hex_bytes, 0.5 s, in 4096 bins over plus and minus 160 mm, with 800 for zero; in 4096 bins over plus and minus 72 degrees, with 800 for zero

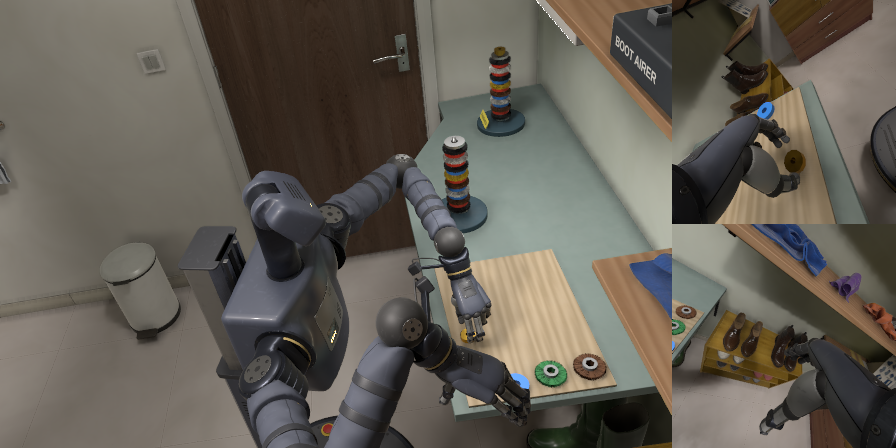R 79 870 590, 0 100 0, 98 0 -22, 96, tips 15 -12 123, 21 106 124, 4 106 125, -13 107 122, -28 104 102. L 110 1206 1028, 0 100 0, -30 0 95, 48, tips 15 -15 124, 24 -78 125, 6 -79 125, -10 -40 66, -21 -39 60. Camera 1256, -11 62 77, 98 18 0

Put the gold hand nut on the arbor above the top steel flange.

8008008008008008000008008008008008008008008008008008008008008008007F97FE8F58008008009F88007AA80080085A800801852800800800800800800800
